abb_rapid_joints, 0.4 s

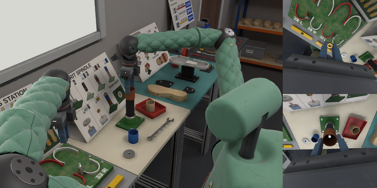R joints -22 115 43 122 118 -93 46, 565 -390 1051, 0 0 -100, 0 -100 0, 45. L joints 141 30 -119 111 -50 78 80, 631 47 1076, 0 0 -100, 24 -97 0, 16. Torso joints 455. Camera 144 668 1681, 28 -82 -50, -94 -33 1
T_ROB_R: MoveAbsJ [-22.2,114.6,42.8,122.1,118.5,-92.5,46.3], vmax, fine, tool0;
T_ROB_R: g_MoveTo 44.9;
T_ROB_L: MoveAbsJ [140.7,30.2,-118.5,111.2,-49.8,78.0,79.6], vmax, fine, tool0;
T_ROB_L: g_MoveTo 16.3;
Set_torso [454.7];

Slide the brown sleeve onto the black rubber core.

T_ROB_R: MoveAbsJ [-23.1,113.9,41.5,123.4,116.7,-90.8,46.6], vmax, fine, tool0;
T_ROB_R: g_MoveTo 36.4;
T_ROB_L: g_MoveTo 9.3;
